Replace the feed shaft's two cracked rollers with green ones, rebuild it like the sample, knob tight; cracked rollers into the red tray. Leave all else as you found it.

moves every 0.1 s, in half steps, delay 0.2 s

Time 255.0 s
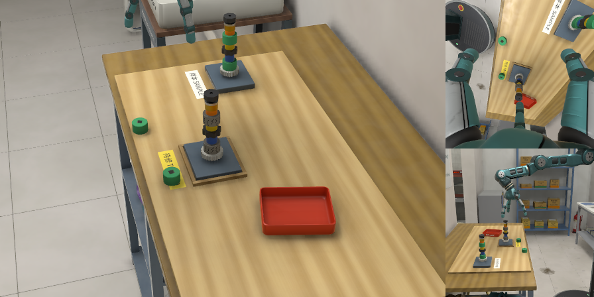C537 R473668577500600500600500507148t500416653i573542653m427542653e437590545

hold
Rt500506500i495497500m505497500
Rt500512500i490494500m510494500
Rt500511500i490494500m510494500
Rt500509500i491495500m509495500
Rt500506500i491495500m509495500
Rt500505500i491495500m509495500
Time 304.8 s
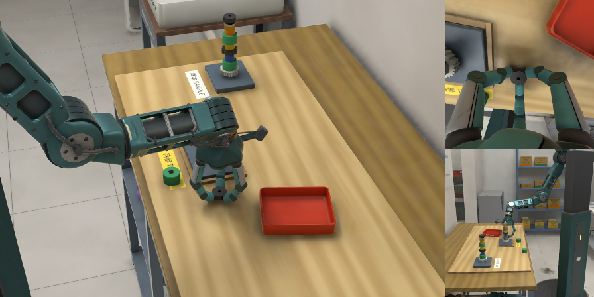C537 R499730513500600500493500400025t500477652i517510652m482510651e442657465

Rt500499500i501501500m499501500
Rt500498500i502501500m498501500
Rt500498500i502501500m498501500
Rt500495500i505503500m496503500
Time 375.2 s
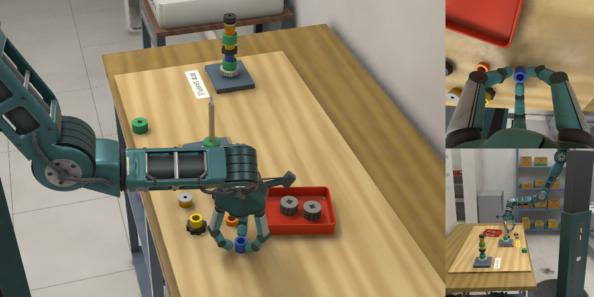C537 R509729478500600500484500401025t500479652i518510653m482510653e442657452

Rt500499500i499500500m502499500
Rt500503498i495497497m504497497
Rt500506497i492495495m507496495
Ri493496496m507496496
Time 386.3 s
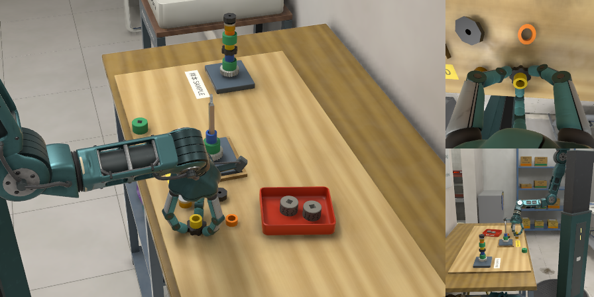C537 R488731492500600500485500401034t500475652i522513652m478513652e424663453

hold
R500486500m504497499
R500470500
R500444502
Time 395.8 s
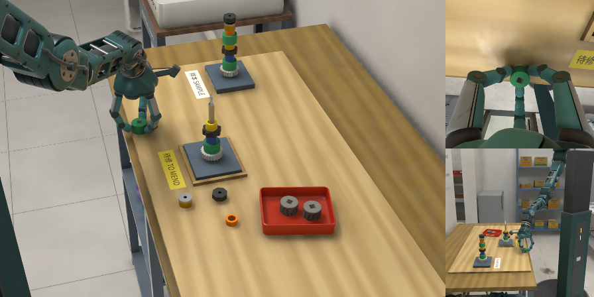C537 R453730571500600500485500401033t500476653i522512653m478513653e428645498

Rt500505497i492495496m508495496
Rt500506497
hold
hold
R500486500500498500500
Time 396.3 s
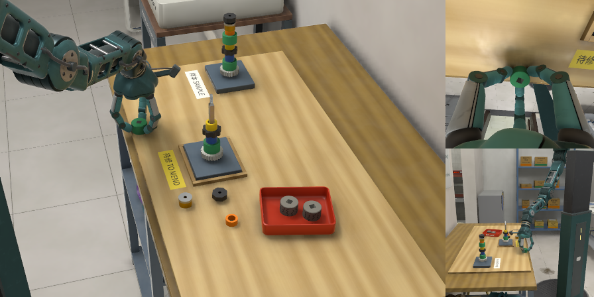C537 R453730571500600500485500401031t500477653i521512653m479512653e428645498

R500470500500496500500
R500446498500494500500
R502422499500492500500
R508406494500490500500
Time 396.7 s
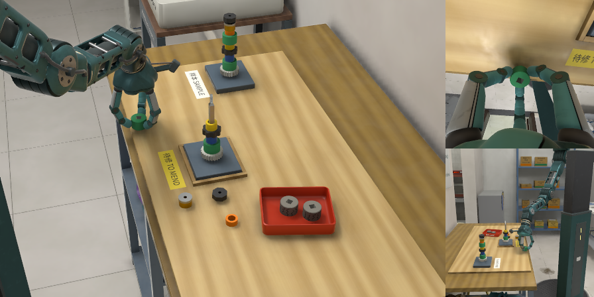C537 R453723571500600500488500401031t500477653i521512653m479512653e427647495

R515400489498488500500
R527400484498486500500
R536406478500486502500
R549416468500484502500
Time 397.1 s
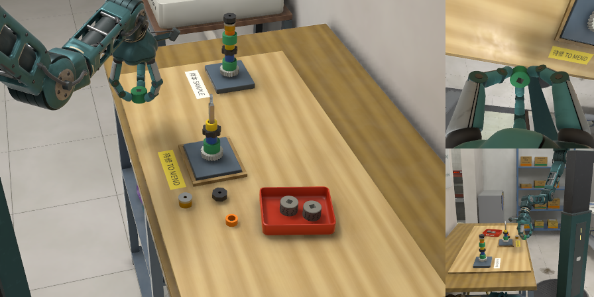C537 R457699568501600500499500400031t500477653i521512653m479512653e428649491

R561424461498484500500
R571438453498484500500
R576452448500484502500
R581468445500484502500
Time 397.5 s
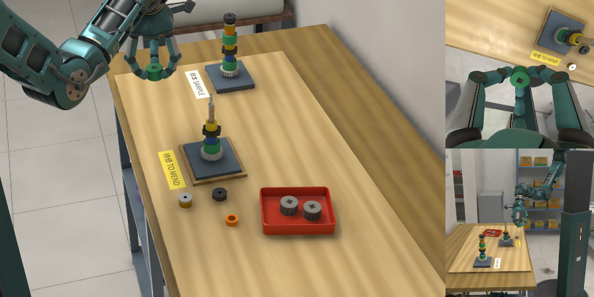C537 R469685560501600500509500400031t500477653i521512653m479512653e436648490

R585480444500486500500
R581490445498488500500
R571496451498488500500
R552500465500492500500
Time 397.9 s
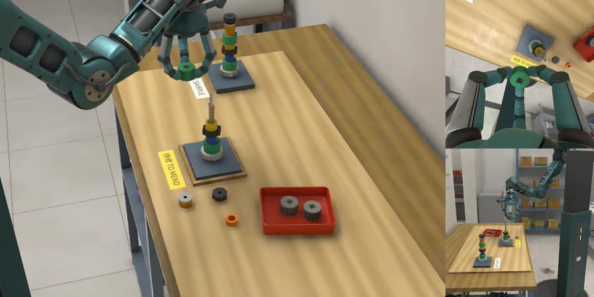C537 R487680548500600500520500402031t500477653i521512653m479512653e446644486

R532500479500496500500
R513500491
hold
hold
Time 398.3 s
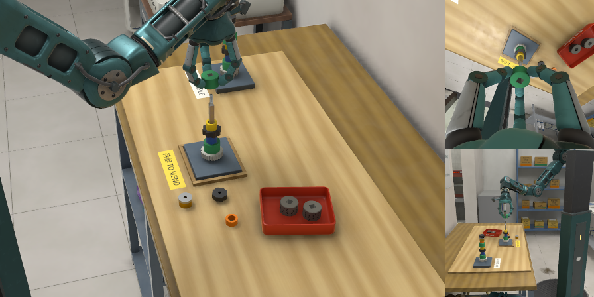C537 R495680543500600500524500403031t500477653i521512653m479512653e451642484

R500510500500502500500
R502522500500506500500
R500530500
R500532500
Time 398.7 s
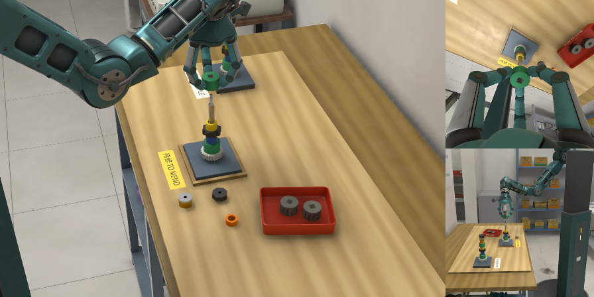C537 R495684543500600500522500402031t500477653i521512653m479512653e451643484

R500532500500502500500
R500530500
R498530500
R498532500
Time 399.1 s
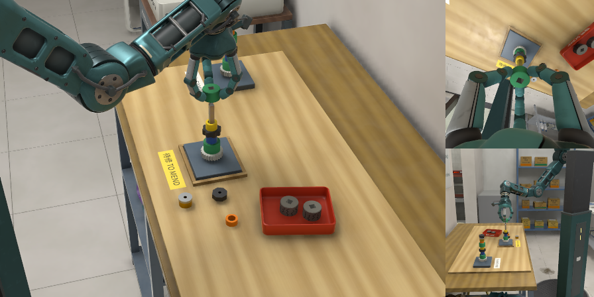C537 R495691543500600500521500402031t500477653i521512653m479512653e450644483

R500542500
R500548500
R500540500
R500526500500500498500
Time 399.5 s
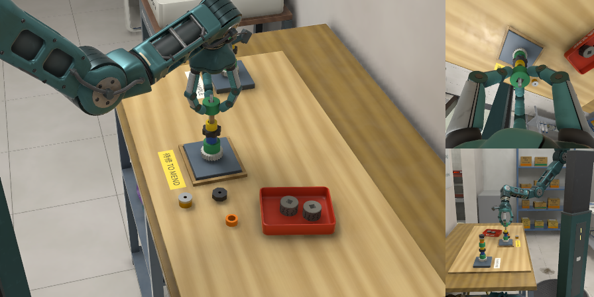C537 R495699543500600500521500402031t500477653i521512653m479512653e449645483

R500514500
R500506500t500504499i494496498m505497498
R500502500t500501499i498499499m502499499
Rt500499500i501500500m499500500
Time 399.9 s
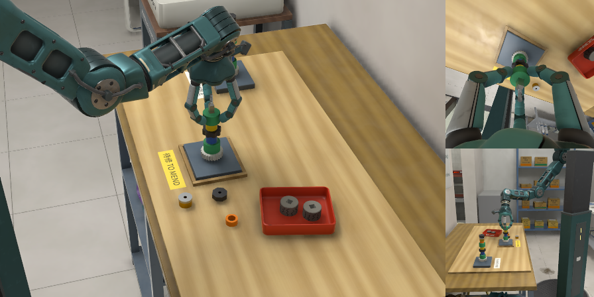C537 R495703543500600500521500402031t500477653i521512653m478512653e449645482

Rt500499500i501501500m499501500
Rt500498500i502501500m498501500
Rt500498500i502501500m498501500
Rt500494500i505503500m496503500
Rt500494500
hold
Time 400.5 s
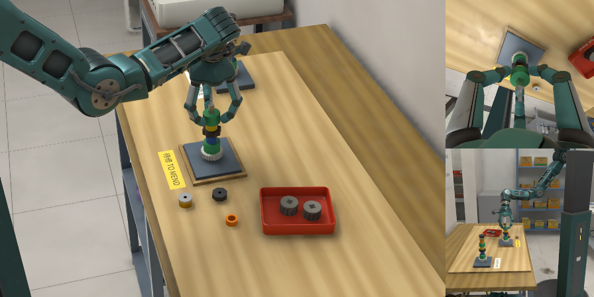C537 R495703543500600500521500402039t500473653i524514653m475514653e449645482

hold
R500488500
R500470500
R500444500
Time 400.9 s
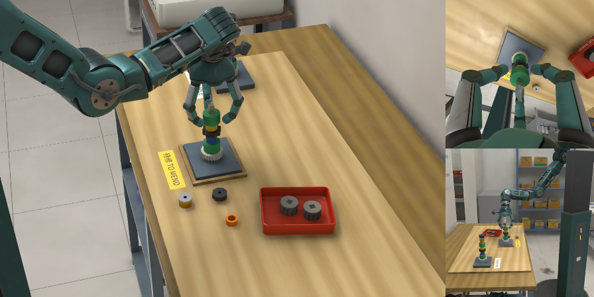C537 R495702543500600500521500402046t500468653i527516653m473516653e449645482

R499424498
R499420496
R502428490500502502500t500504500i496498500m504498500
R507452469500504502500t500503499i496498498m504498498
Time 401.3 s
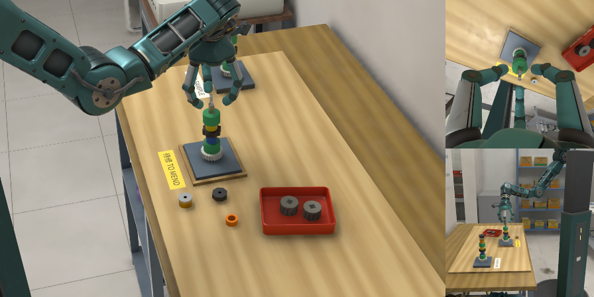C537 R495687542501600500521500402046t500468653i527516653m473516653e449644483

R514476444500508500500t500506498i492495497m508495497
R518492418500510500500t500501500i498499500m501499500
R521500402500512502500t500503499i496498499m504498499
R522510398498512501500t500500501i502501501m498501501
